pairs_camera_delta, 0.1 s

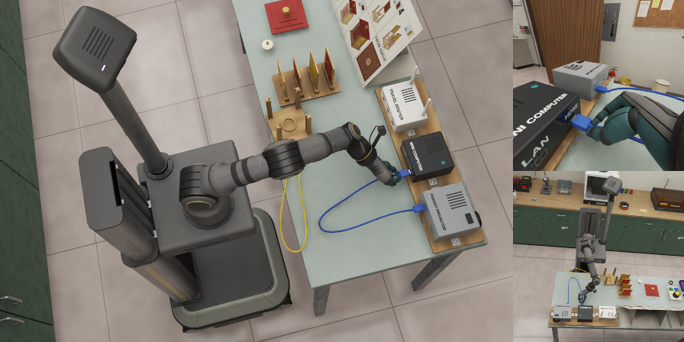R 417 13 1751, 69 12 72, 23 90 -37, 0, tips 13 30 104, 13 47 105, 5 37 61. Base. Camera 1705, -8 -36 -93

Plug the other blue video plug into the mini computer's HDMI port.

position x=+1 y=-1 z=+0 rotation rx=+0.0 ry=+0.1 rz=-0.1 grip=+1 thumb thumb_x=+0 thumb_y=-1 thumb_z=+0 index index_x=+0 index_y=+2 index_z=+0 middle middle_x=-1 middle_y=+0 middle_z=+1
